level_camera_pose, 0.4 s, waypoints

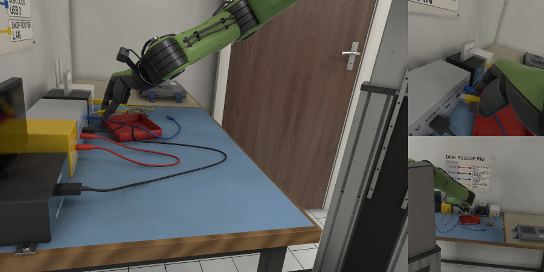R -219 200 705, -47 88 -2, -44 -21 87, 3, tips 14 34 124, 16 60 125, 7 45 65, -10 43 58. Base. Camera 268, 3 33 95, 100 -10 0
R445550426453588498456479587003t500500500i500500500m500500500r500500500 B500500500

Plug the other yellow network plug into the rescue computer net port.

R443557429451587498473487595000t502509498i501492498m500500498r500500499
